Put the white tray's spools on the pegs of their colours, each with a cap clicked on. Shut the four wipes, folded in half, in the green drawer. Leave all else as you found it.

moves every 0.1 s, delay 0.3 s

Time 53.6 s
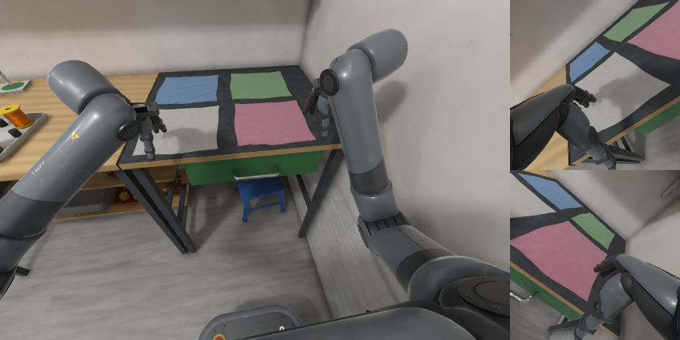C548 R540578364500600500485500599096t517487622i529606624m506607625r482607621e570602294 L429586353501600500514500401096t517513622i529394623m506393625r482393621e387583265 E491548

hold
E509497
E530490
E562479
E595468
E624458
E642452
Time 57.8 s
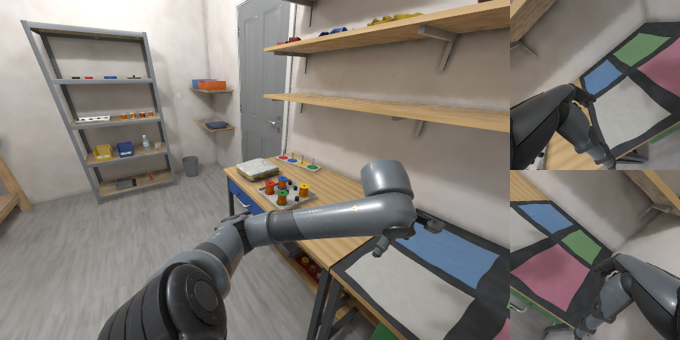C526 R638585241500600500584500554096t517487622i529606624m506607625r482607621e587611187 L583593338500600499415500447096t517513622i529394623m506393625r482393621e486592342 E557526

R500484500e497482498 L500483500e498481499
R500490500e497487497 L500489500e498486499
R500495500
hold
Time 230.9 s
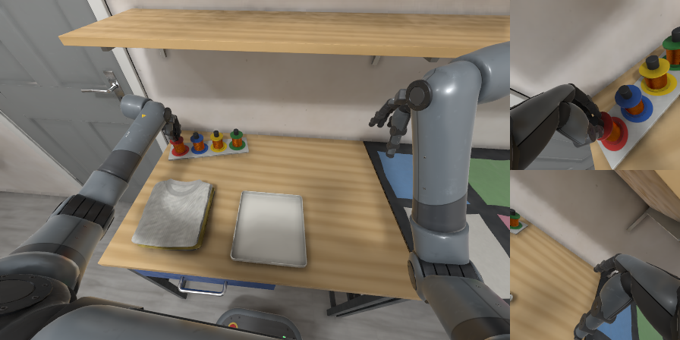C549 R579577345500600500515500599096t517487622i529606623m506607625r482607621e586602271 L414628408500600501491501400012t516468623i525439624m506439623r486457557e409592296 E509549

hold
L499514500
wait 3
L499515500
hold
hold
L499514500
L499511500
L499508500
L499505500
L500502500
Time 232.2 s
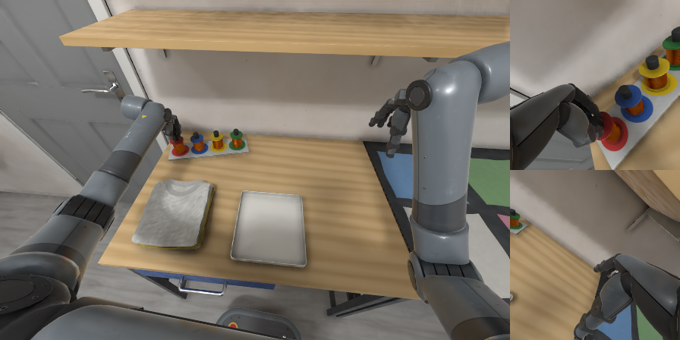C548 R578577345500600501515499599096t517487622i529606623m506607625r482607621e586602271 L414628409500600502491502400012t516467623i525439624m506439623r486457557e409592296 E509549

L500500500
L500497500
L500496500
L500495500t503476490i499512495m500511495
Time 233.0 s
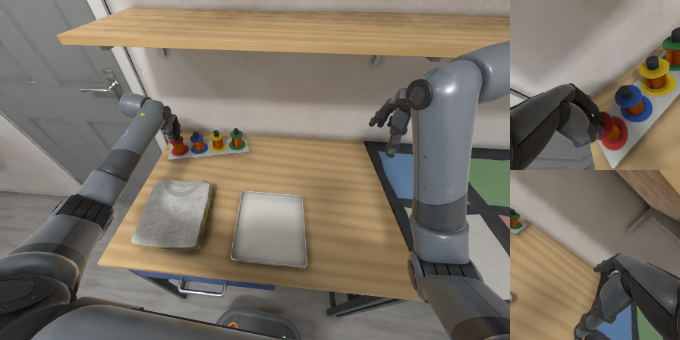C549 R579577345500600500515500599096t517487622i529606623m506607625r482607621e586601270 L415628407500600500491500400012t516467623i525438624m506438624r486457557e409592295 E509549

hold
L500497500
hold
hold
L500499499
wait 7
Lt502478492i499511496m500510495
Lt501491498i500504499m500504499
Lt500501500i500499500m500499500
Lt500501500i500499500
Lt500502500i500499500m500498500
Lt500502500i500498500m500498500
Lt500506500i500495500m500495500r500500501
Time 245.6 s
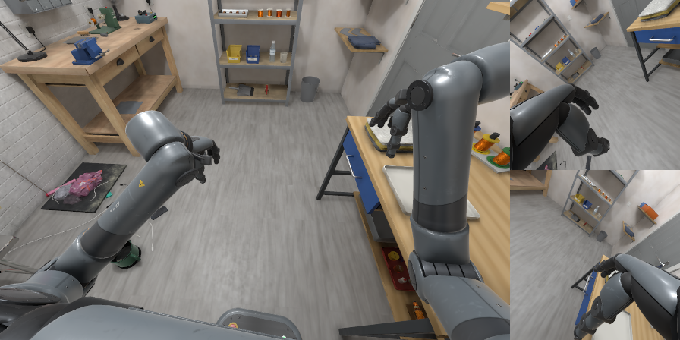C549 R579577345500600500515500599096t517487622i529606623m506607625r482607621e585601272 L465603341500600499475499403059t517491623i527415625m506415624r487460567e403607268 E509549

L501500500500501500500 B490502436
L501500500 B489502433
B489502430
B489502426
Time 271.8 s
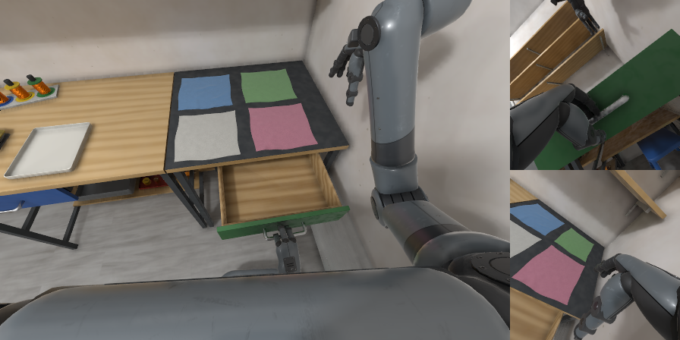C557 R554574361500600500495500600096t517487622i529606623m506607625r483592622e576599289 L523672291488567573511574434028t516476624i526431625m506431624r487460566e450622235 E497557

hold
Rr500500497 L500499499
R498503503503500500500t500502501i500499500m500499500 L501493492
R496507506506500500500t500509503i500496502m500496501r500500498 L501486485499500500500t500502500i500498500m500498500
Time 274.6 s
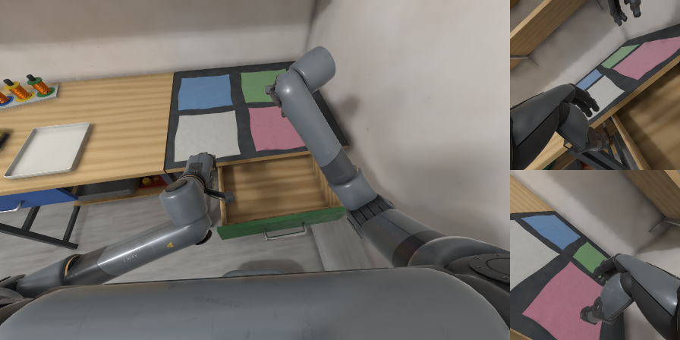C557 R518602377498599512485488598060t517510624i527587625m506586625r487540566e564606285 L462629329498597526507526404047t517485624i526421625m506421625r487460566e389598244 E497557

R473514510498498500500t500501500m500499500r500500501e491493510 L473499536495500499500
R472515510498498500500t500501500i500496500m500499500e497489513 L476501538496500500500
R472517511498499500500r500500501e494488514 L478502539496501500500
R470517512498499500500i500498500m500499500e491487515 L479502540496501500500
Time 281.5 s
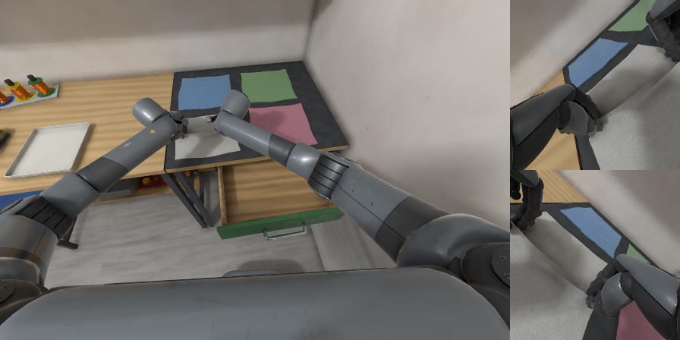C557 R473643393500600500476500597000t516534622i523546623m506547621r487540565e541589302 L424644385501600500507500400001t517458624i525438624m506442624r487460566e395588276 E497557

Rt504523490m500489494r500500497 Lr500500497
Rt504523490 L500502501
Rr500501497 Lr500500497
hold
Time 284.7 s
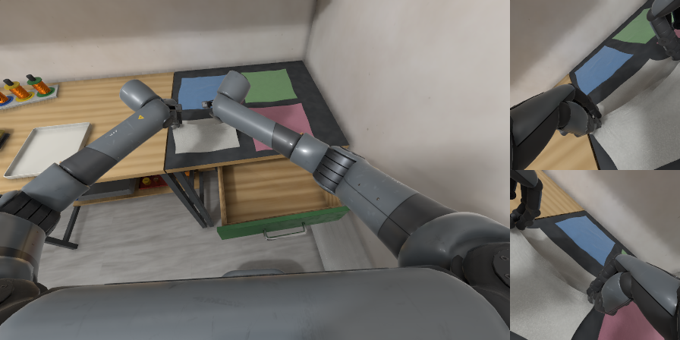C557 R473628392500600500476500597000t517539621i523547624m506546623r486543556e544586304 L424630385501600500507500400000t517454623i525440624m506444624r486457556e392584276 E497557

R500483500e506490507 L500483499
R500483500e509486509 L500483500
R501483500e507488507 L500483500
R501483500 L500483500
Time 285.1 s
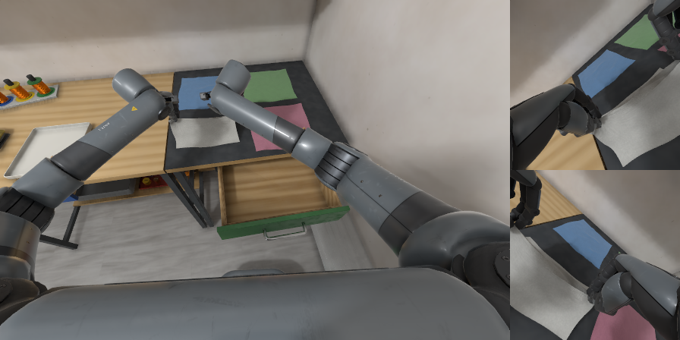C557 R474621392500600500477500597000t517539621i523547624m506546623r486543556e544585305 L424623385501600500507500400000t517454623i525440624m506444624r486457556e391581277 E497557

R501483500 L499483499
R500484500 L499485499
R500490500 L500490500e498493502
hold
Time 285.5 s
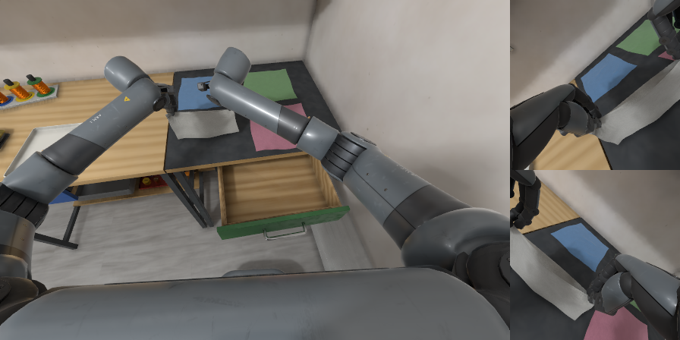C557 R474614392500600500477500597000t517539621i523547624m506546623r486543556e547580308 L424615385501600500507500400000t517454623i525440624m506444624r486457556e390579278 E497557

hold
hold
hold
hold
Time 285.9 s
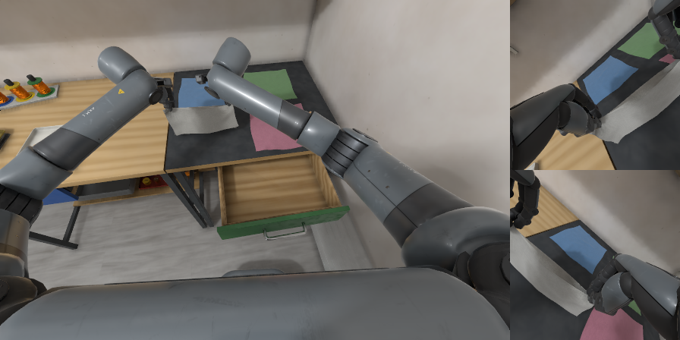C557 R474610392500600500477500597000t517539621i523547624m506546623r486543556e547579309 L424611385501600500507500400000t517454623i525440624m506444624r486457556e389576279 E497557

hold
hold
hold
hold
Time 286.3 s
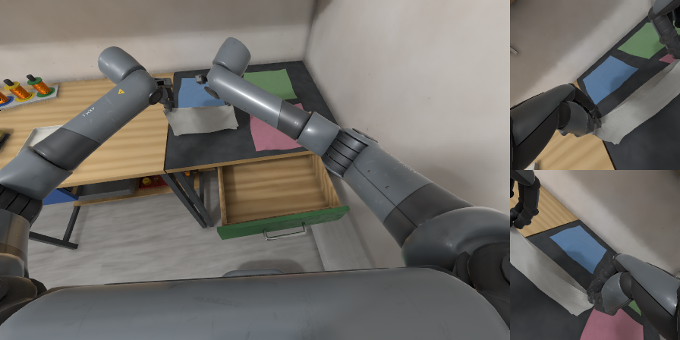C557 R474610392500600500477500597000t517539621i523547624m506546623r486543556e547579309 L424611385501600500507500400000t517454623i525440624m506444624r486457556e389576278 E497557

hold
hold
hold
hold
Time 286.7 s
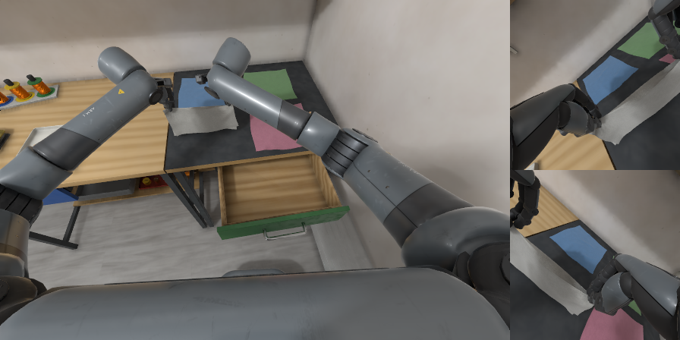C557 R474610392500600500477500597000t517539621i523547624m506546623r486543556e547579309 L424611385501600500507500400000t517454623i525440624m506444624r486457556e389576278 E497557

hold
Re495507496
Re488513492
Re484515489
R501500500e484513489
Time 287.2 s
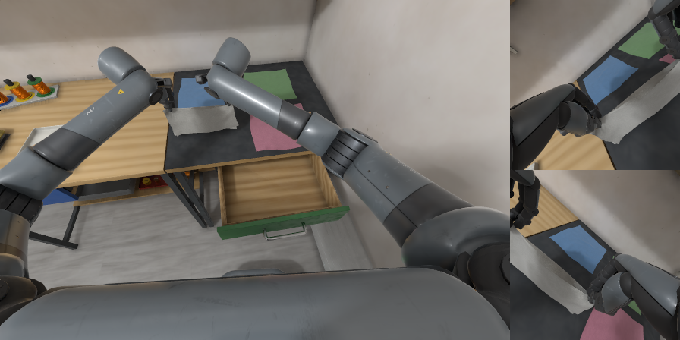C557 R474610392500600500477500597000t517539621i523547624m506546623r486543556e547579309 L424611385501600500507500400000t517454623i525440624m506444624r486457556e389576278 E497557

R501501500e490509493
Re496504497
hold
hold
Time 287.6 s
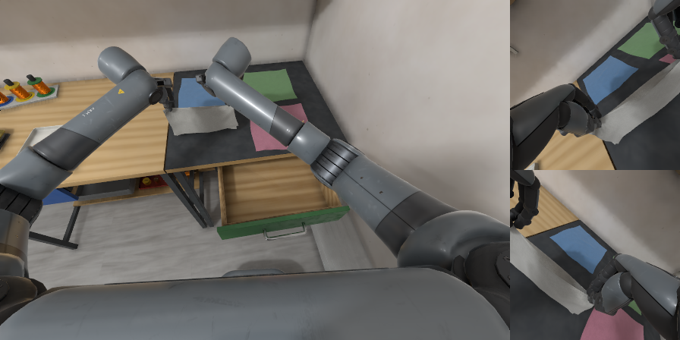C557 R474610392500600500476500597000t517539621i523547624m506546623r486543556e541584305 L424611385501600500507500400000t517454623i525440624m506444624r486457556e389576278 E497557

hold
hold
hold
R507499498e511501501 L506499497
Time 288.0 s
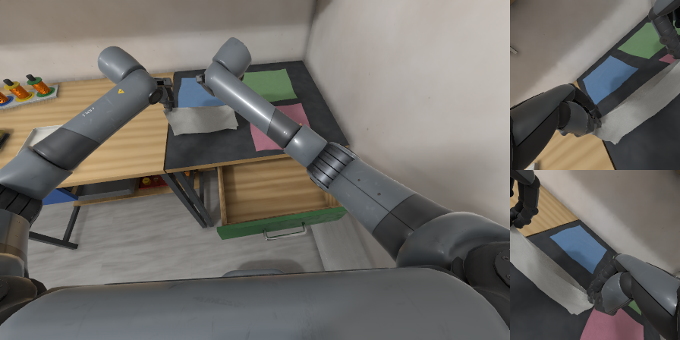C557 R474610392500600500477500597000t517539621i523547624m506546623r486543556e540585304 L424611385501600500507500400000t517454623i525440624m506444624r486457556e389576278 E497557

R514498496501500500500e523502502 L514498495501500501500
R523497493501499501500e531504501 L523498492502500501500
R529497492501499501500e532509496 L529497490
R532497491502499501500e530512492 L532497489502500500500
R532497491 L532497489
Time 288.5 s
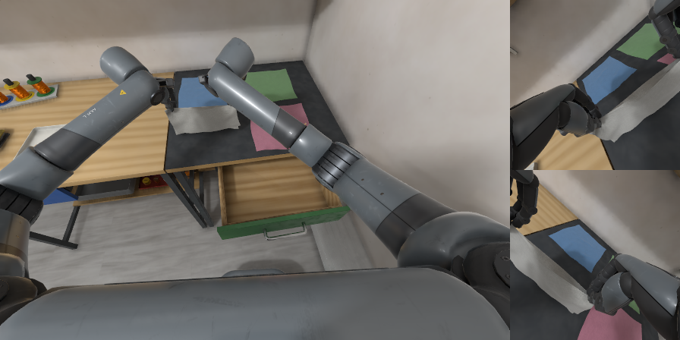C557 R477609392500600501477499597000t517539621i523547624m506546623r486543556e545585305 L426611384500600500507500400000t517454623i525440624m506444624r486457556e389577278 E497557

R531497491501500500500 L531498488502499501500
R531497490501500500500 L531498488502499501500
R531498488502499500500 L530498487502500500500
R530499486 L530499486502500500500
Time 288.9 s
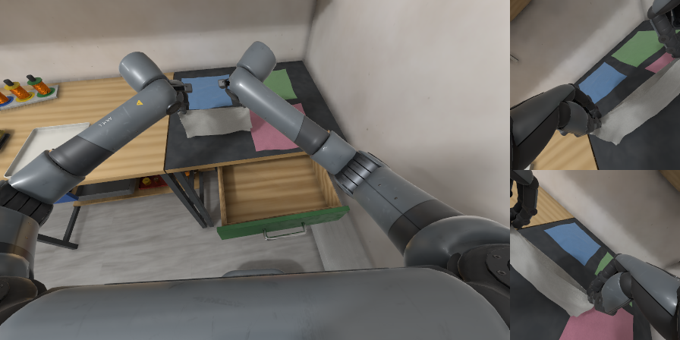C557 R490609388499600504475496597000t517539621i523547624m506546623r486543556e557590302 L439610379500600503507503400000t517454623i525440624m506444624r486457556e391580279 E497557

R529500485502500500500 L529500484502500500500
R529501484 L528500483502500500500
R529501483502500501500 L527501482502500500500
R529501483502500501500 L528501483502500500500
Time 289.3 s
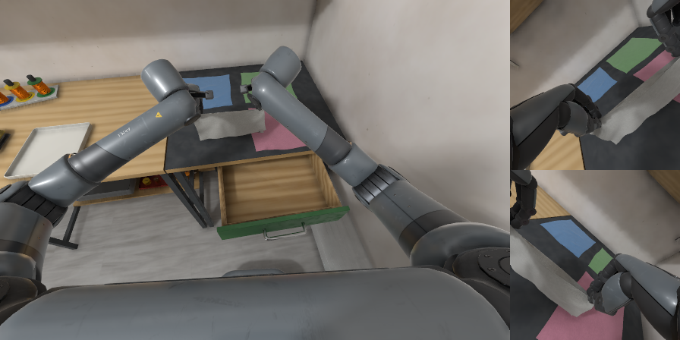C557 R503608383498600506475494597000t517539621i523547624m506546623r486543556e568595296 L452609374499600506507506400000t517454623i525440624m506444624r486457556e395583281 E497557

R529501483502500500500 L528501483502500500500
R529501483 L529501483502500500500e510506505
R528501483501500500500e525503477 L528501482502500500500e511505506
R528502482502500500500 L527501482502500500500e512506505
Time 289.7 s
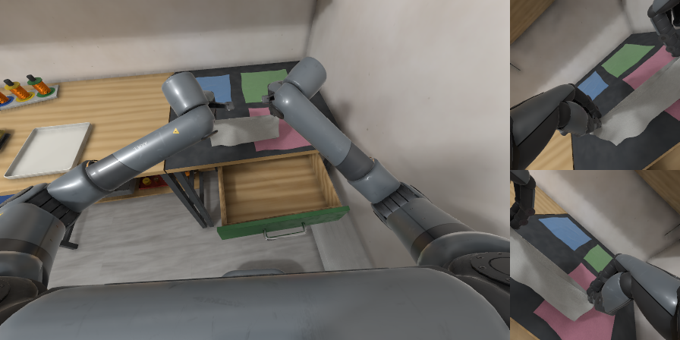C557 R515608376497599510475490596000t517539621i523547624m506546623r486543556e579600287 L464610367499600509507509401000t517454623i525440624m506444624r486457556e399587282 E497557

R525504479503500500500 L525504479503500500500
R520507476503500501500 L520507476503500500500
R513513475502500501500 L512513475503500500500
R507519477502500500500 L506519477503500500500
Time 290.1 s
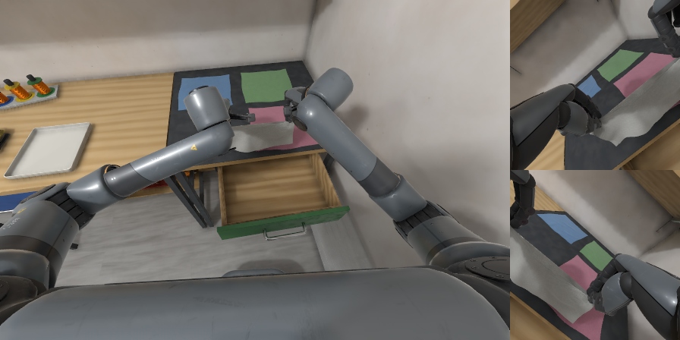C557 R527609369497599513475487596000t517539621i523547624m506546623r486543556e589601276 L477610359499599512507512401000t517454623i525440624m506444624r486457556e404589284 E497557

R503526486502500500500 L502526486
R501531494 L501531495501500500500
R500534499501500500500 L500533500501500500500e497506491
R500534501 L500534500501500501500e497505492
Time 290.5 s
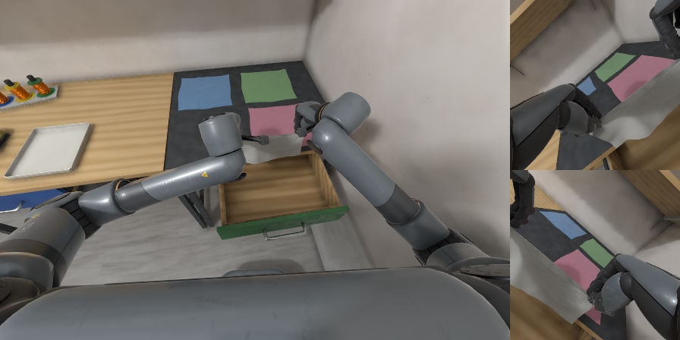C557 R533614359495598517475483595000t517539621i523547624m506546623r486543556e595604263 L483616349499598517507517402000t517454623i525440624m506444624r486457556e405594280 E497557

R500531500501500500500 L499530500502500500500e499505492
R500527499502500501500 L500527499
R500521499 L499521500501500500500
R501515500 L500515500
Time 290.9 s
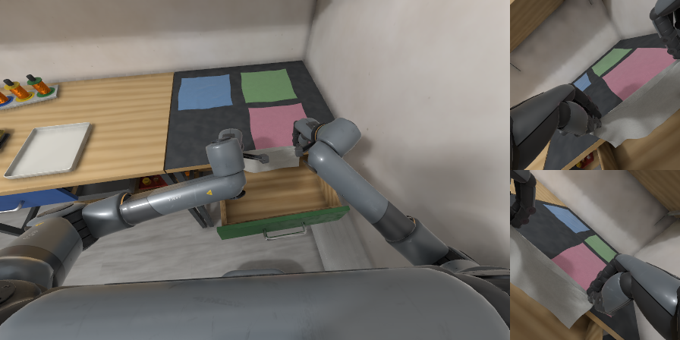C557 R533626357495598518475481595000t517539621i523547624m506546623r486543556e594607255 L483627348498598519507519402000t517454623i525440624m506444624r486457556e404597276 E497557

R501508500 L500508500
hold
hold
hold
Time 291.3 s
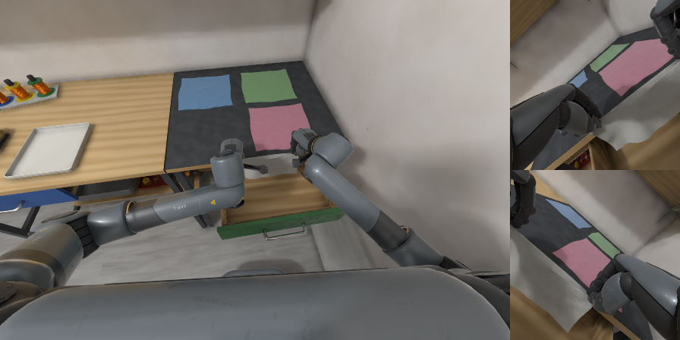C557 R533636357494598520475479595000t517539621i523547624m506546623r486543556e593609251 L483638348498598520507520402000t517454623i525440624m506444624r486457556e405599273 E497557

hold
hold
L499499501
hold
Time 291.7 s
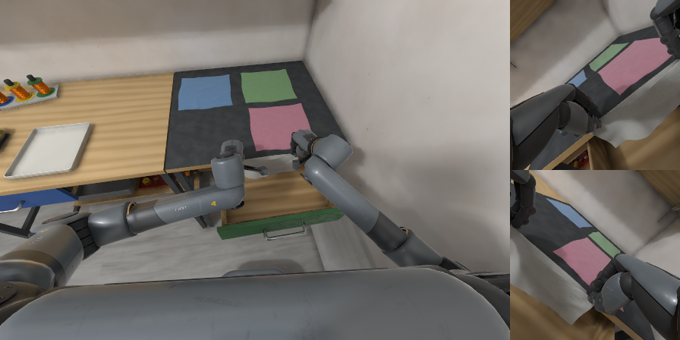C557 R533638357494598520475479595000t517539621i523547624m506546623r486543556e593609251 L483639348498598520507520402000t517454623i525440624m506444624r486457556e405600273 E497557

hold
L500500500
hold
hold
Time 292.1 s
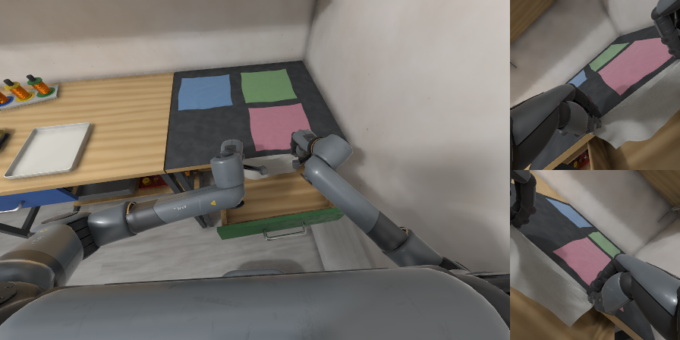C557 R533638357494598520475479595000t517539621i523547624m506546623r486543556e593609251 L483639348498598520507520402000t517454623i525440624m506444624r486457556e404599273 E497557

hold
hold
R500502499 L500502499
R500505498 L501505498
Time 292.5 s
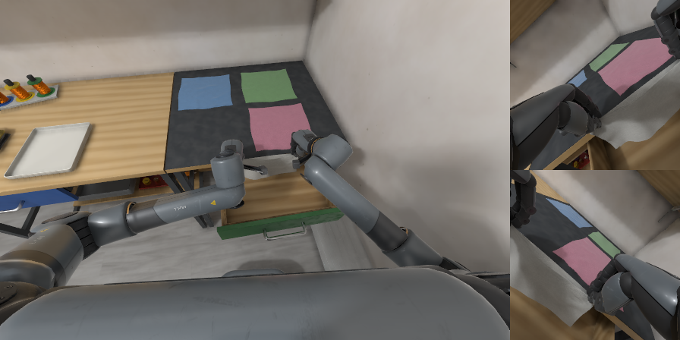C557 R533638357494598520475479595000t517539621i523547624m506546623r486543556e593609251 L483639348498598520507520402000t517454623i525440624m506444624r486457556e404599273 E497557

R501508496 L502508496
R501510495 L503510495501500500500
R501511494500500499500 L503511494
R500511493 L502510494
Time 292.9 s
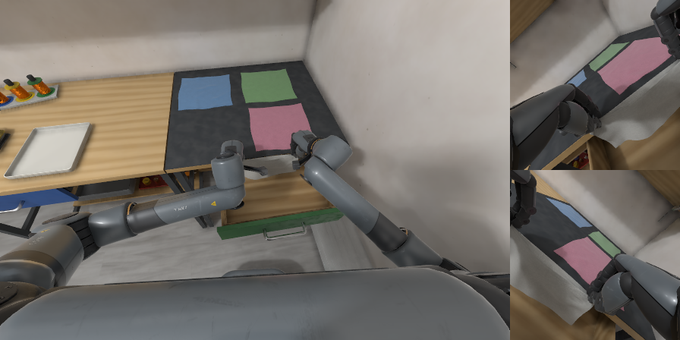C557 R533639357494598520475479595000t517539621i523547624m506546623r486543556e592610250 L483640348498598520507520402000t517454623i525440624m506444624r486457556e405600273 E497557

R500510492 L502509493499500499500
R501509492498500500500 L502509492498499499500
R502508491497500499500 L502508491497500500500e500501499
R502508491 L502508491e499500499
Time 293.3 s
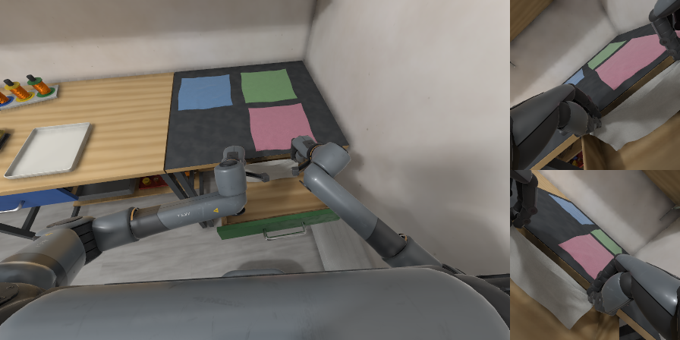C557 R534643354495598520475479595000t517539621i523547624m506546623r486543556e592610247 L484645345498598521507521403000t517454623i525440624m506444624r486457556e405602271 E497557

R502508491498500500500 L501508491498500500500
R502508491497500500500 L501508491497500500500
R502508491496500499500 L502508491496500500500
R501509491496500498500 L502509491496500499500
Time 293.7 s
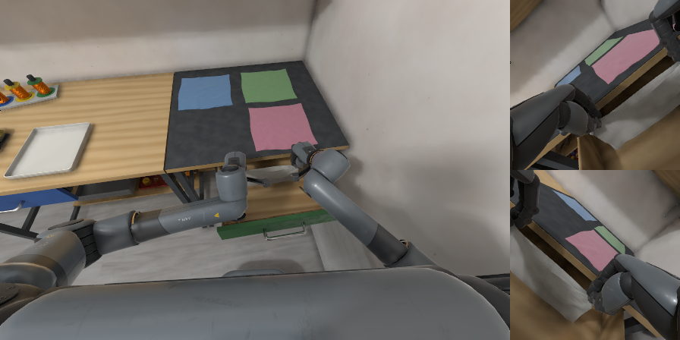C557 R534647350496598517475482595000t517539621i523547624m506546623r486543556e592610244 L485648342498598518507518402000t517454623i525440624m506444624r486457556e405602270 E497557

R501509492496500499500 L502509492495500499500
R502509492495500499500 L501509492495500500500
R502509492495500499500 L501509492496500500500
R501508492496500499500 L502509492496500500500
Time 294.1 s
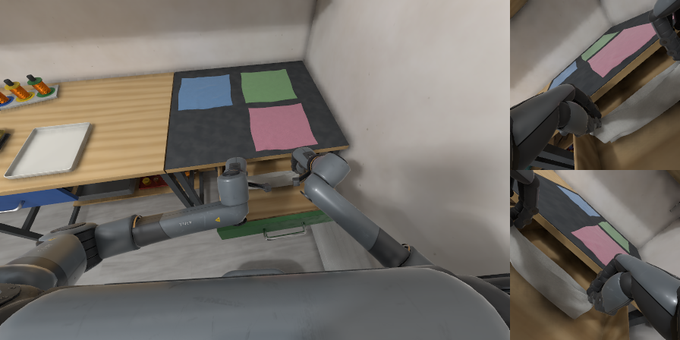C557 R535650347497599512475487596000t517539621i523547624m506546623r486543556e593610242 L486652338499599513508513401000t517454623i525440624m506444624r486457556e406604268 E497557

R501508492497500499500 L502508493496500500500
R501507493497500499500 L501507493497500500500
R501506495497500499500 L500505494498500499500
R501504497 L500504496498500499500
